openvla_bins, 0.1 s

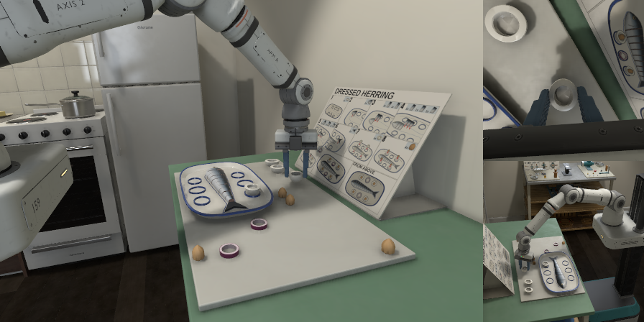R 154 33 829, 5 95 30, 98 2 -22, 39. Camera 327, -4 -96 -29

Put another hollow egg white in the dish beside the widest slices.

123 119 127 128 124 127 87
